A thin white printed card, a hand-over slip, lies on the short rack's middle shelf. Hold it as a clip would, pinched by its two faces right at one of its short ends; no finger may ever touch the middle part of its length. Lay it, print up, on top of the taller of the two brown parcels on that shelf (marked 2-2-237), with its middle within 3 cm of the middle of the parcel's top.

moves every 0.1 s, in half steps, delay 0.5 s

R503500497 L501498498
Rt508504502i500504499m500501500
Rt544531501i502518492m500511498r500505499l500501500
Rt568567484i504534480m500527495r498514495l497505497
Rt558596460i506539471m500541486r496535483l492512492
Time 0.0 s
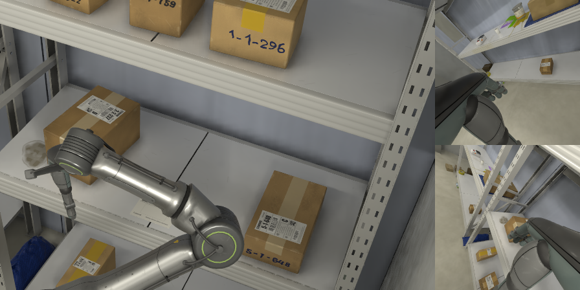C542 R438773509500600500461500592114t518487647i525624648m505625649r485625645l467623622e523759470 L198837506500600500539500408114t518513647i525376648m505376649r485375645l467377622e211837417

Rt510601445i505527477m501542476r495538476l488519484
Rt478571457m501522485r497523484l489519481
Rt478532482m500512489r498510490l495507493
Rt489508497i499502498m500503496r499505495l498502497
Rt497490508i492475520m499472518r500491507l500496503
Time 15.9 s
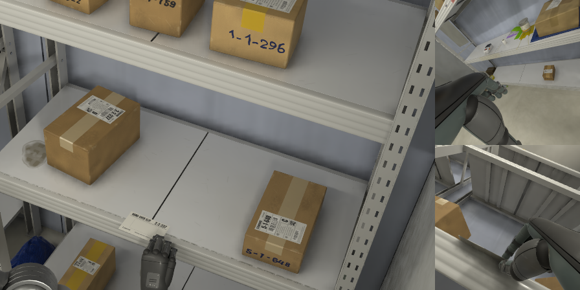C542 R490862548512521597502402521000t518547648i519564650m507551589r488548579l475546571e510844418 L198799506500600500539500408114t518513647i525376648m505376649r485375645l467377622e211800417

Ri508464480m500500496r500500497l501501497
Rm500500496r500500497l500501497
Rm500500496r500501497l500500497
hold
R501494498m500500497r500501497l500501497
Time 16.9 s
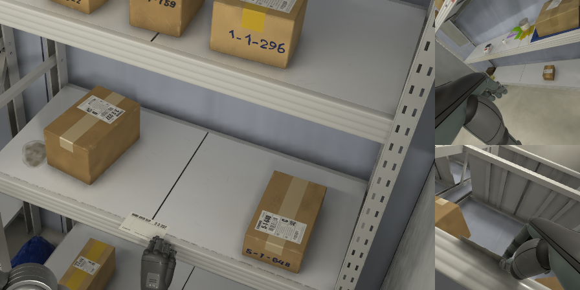C542 R490862548512520597502402520000t518550648i520562649m507552578r488549570l475548563e510844418 L198799506500600500539500408114t518513647i525376648m505376649r485375645l467377622e211800417

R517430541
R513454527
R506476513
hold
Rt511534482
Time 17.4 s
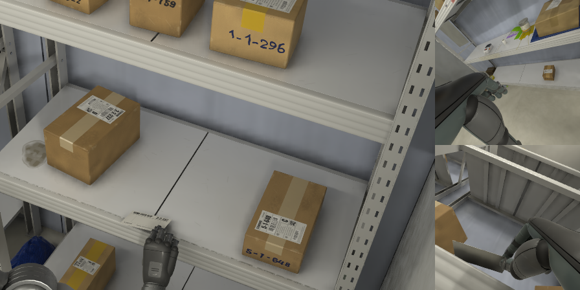C542 R491852552511521597502402521000t518550647i520561649m507553575r488550567l474549561e515838421 L198799506500600500539500408114t518513647i525376648m505376649r485375645l467377622e211800417

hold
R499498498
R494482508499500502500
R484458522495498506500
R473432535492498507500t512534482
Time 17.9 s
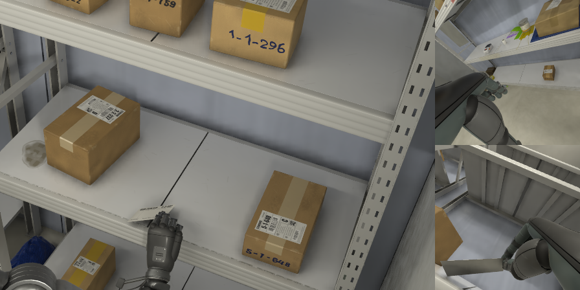C542 R493845556511521597502402521000t513551647i520561649m507554574r488551566l474550560e522831427 L198799506500600500539500408114t518513647i525376648m505376649r485375645l467377622e211800417

R466416546490498509500
R458400555486498510500
R454388562485496513500
R449378566485496513500t514534482
R447376566485496513500
R446378569483496514500
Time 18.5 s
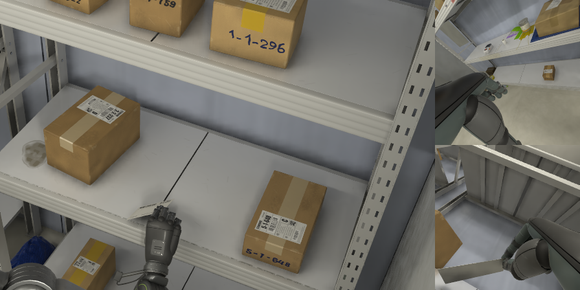C542 R491840559510523597505403523000t513552647i520561649m507554574r488551566l474550560e524828431 L198799506500600500539500408114t518513647i525376648m505376649r485375645l467377622e211800417

R445384573483498514500
R446398577483498514500t514534482i507466481
R446414584482498516500
R449436591482496516500
R447454600483496518500
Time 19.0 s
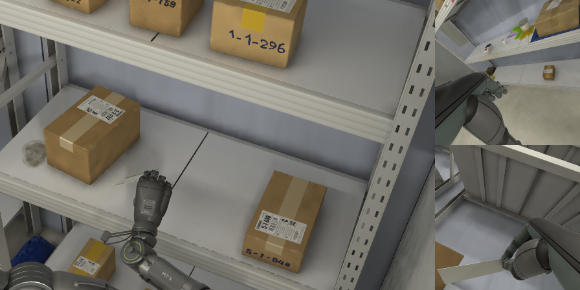C542 R482818572505533594512406533000t514552647i520561649m507554574r488551566l474550560e533808451 L198799506500600500539500408114t518513647i525376648m505376649r485375645l467377622e211800417

R447474608481496519500t515534482
R445488613481496519500
R442498618481494519500
R442502618481494519500
R444504611481494519500
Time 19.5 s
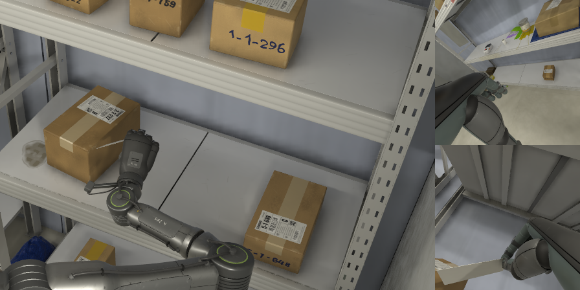C542 R470799589499546589521413545000t514552647i520561649m507554574r488551566l474550560e532793474 L198799506500600500539500408114t518513647i525376648m505376649r485375645l467377622e211800417

R448504602483494518500t516535482i507466481
R454504589486496515500
R461502577488496514500
R472502552
R485502527
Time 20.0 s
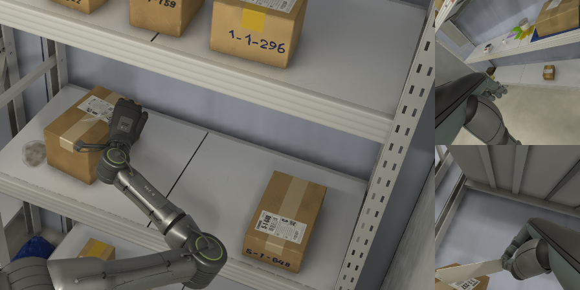C542 R459797612491558581530424557000t514552647i520561649m507554574r488551566l474550560e515811494 L198799506500600500539500408114t518513647i525376648m505376649r485375645l467377622e211800417

Rt517535481
hold
hold
hold
R501512502502500506500
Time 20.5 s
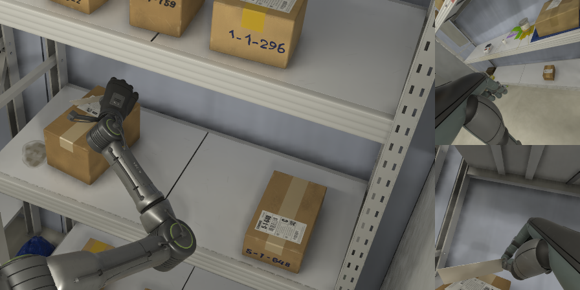C542 R449798630482565574535434567000t514551647i520561649m507554574r488551566l474550560e498817510 L198799506500600500539500408114t518513647i525376648m505376649r485375645l467377622e211800417

R504524505504500511500t518535481
R507538508505500517500
R507546510508498520500
R507552510509498522500
R507554508511498522500
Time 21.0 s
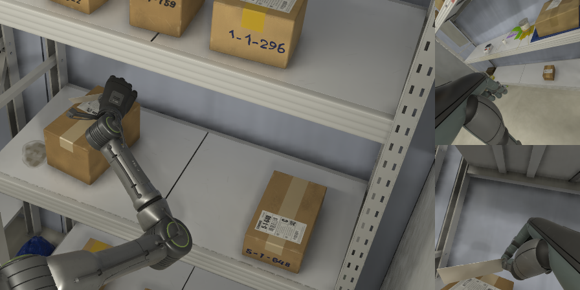C542 R448799632481565574535434567000t515551647i520561649m507554574r488551566l474550560e497818511 L198799506500600500539500408114t518513647i525376648m505376649r485375645l467377622e210800417

R506550505512500517500t519536481i507467482
R502544501510500514500
R503538495511500507500
R501530491510500505500
R502526485509500503500
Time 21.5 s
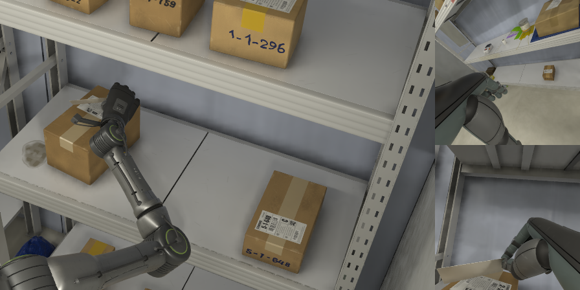C542 R449806634474560576542436565000t515551647i520561649m507554574r488551566l474550560e496823508 L198799506500600500539500408114t518513647i525376648m505376649r485375645l467377622e211800417

R501524483509500501500t520536480
R502520485506500500500
R503518489506500500500
hold
R503506495
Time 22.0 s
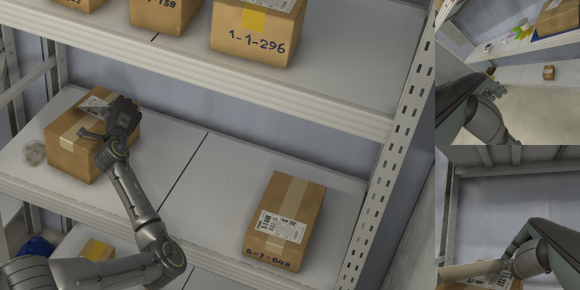C542 R449815635468551580548436560000t515551647i520561649m507554574r488551566l474550560e494830504 L198799506500600500539500408114t518513647i525376648m505376649r485375645l467377622e211800417

hold
hold
hold
Rt515528487i505474488
Rt506510497i501491497
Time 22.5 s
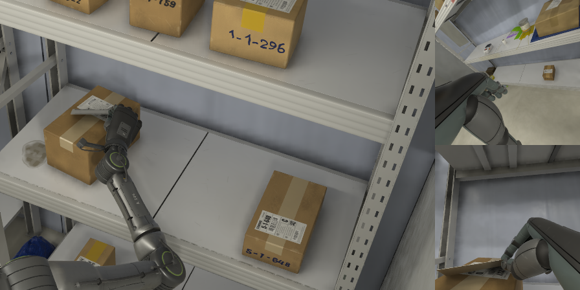C542 R449819632468547582548433557000t515551647i520561649m507554574r488551566l474550560e494834500 L198799506500600500539500408114t518513647i525376648m505376649r485375645l467377622e211800417

Rt500499500i500501500
R501498498
Ri500501500
Rt502500500i500501500
Rt502498500i500503500
Rt503493500i499508499m500498503r500498503l501498502
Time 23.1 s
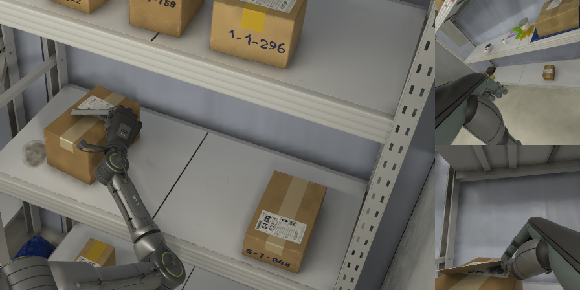C542 R450819632468546583548433556000t515550647i520561649m507554574r488551566l474550560e494835500 L198799506500600500539500408114t518513647i525376648m505376649r485375645l467377622e211800417

Rt504489500i498512499m500499505r500499504l500499504
Rt502492500i498509500m500499509r500497505l501496505
Ri499504501m500500508r500498507l501498506
Rt501500501r500500505l500500504
Rm500500503r500501504l501500504
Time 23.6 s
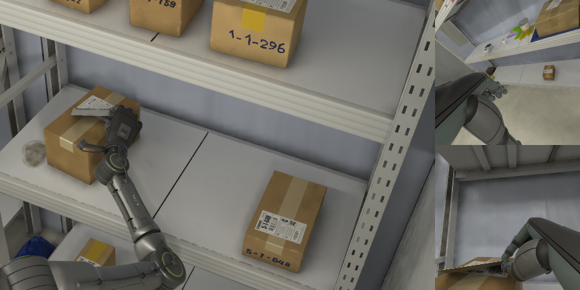C542 R450819632468547582548433557000t514547648i520563649m507554574r488551566l474550560e494835500 L198799506500600500539500408114t518513647i525376648m505376649r485375645l467377622e211800417

R501498496t500501500i500499500m500500503r500500503
R503498495l501500502
R504498493m500500502l500500501
R503498491r500500501l500500501
R505498484
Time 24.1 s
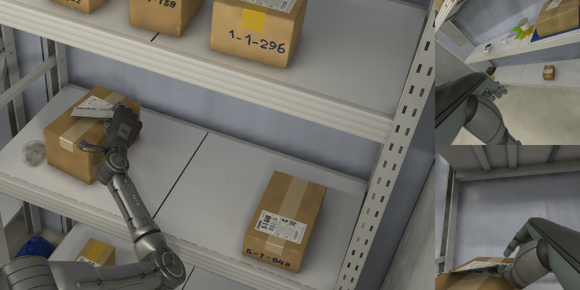C542 R450819632468547582548433557008t517538648i518574649m508552585r488548575l474547568e494835500 L198799506500600500539500408114t518513647i525376648m505376649r485375645l467377622e211800417

R506498479
R509496474
R510494472
R512486465
R516478457t500498500i499502500
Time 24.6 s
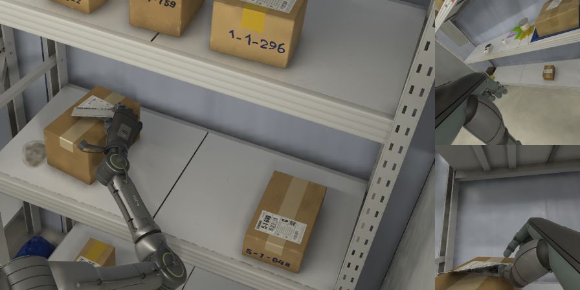C542 R450819631468547582548433557006t518539648i518573649m508552588r488548578l475547571e495834499 L198799506500600500539500408114t518513647i525376648m505376649r485375645l467377622e211800417

R516466445t500494500i499505500
R518456428t500498500i500501500
R516446409t500496500i500503500
R516442395t500495500i500506500
R515440385t500491500i499510500
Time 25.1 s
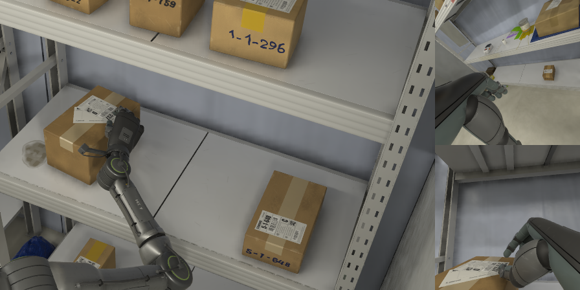C542 R452819627468547582548433557006t518539648i518573649m508552588r488548579l475546571e499833496 L198799506500600500539500408114t518513647i525376648m505376649r485375645l467377622e211800417

R514440381t501490500i500511500
R510444390t501489500i500511500
R509454407t500489500i500511500
R505470440t500489500i500511500
R503484470t500489500i500511500
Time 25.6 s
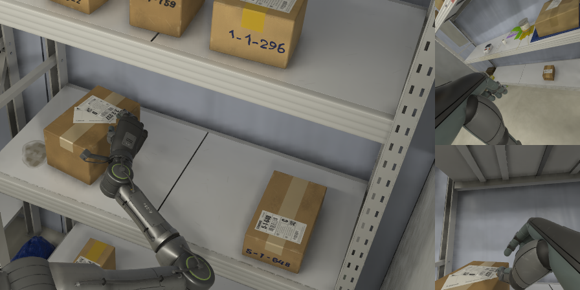C542 R455810612468547583548433556014t517533648i518578649m508552588r488548579l475546571e513822488 L198799506500600500539500408114t518513647i525376648m505376649r485375645l467377622e211800417

Rt500491500i500508500
Rt500494500i500505500
hold
L501498496
hold
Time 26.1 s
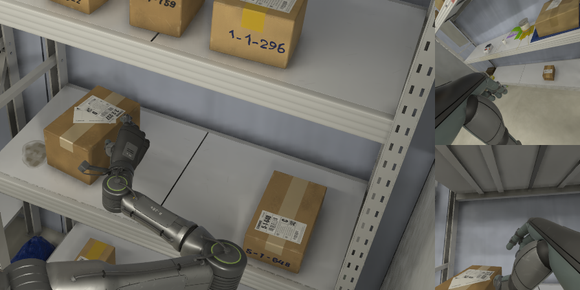C542 R458800591468547583548433556040t518516648i518596649m508552588r488548579l475546571e529796479 L198799506500600500539500408114t518513647i525376648m505376649r485375645l467377622e211800417

hold
hold
hold
hold
hold
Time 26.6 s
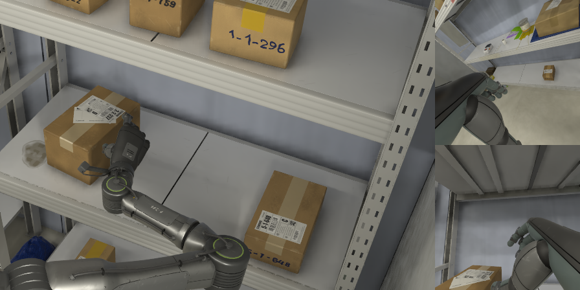C542 R458799591468547582548433557053t518507648i518604650m508552588r488548579l475546571e530794478 L198799506500600500539500408114t518513647i525376648m505376649r485375645l467377622e211800417

hold
hold
hold
hold
hold
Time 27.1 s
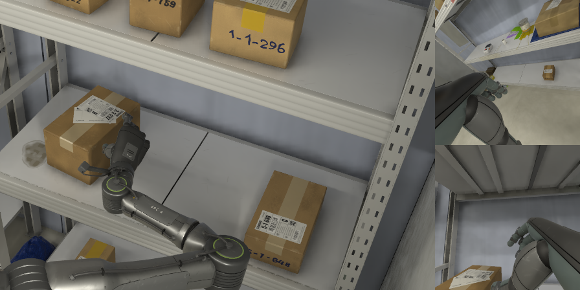C542 R458799591468547582548433557053t518507648i518605650m508552588r488548579l475546571e530794478 L198799506500600500539500408114t518513647i525376648m505376649r485375645l467377622e211800417

hold
hold
hold
hold
hold
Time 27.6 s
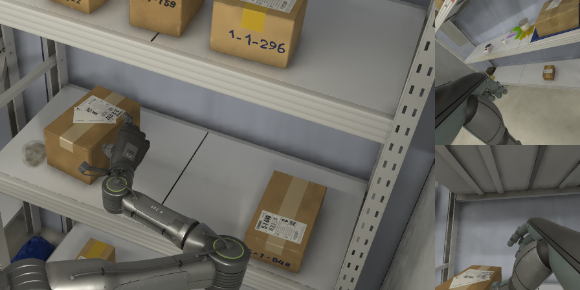C542 R458799590468547582548433557053t518507648i518605650m508552588r488548579l475546571e530794478 L198799506500600500539500408114t518513647i525376648m505376649r485375645l467377622e211800417

done
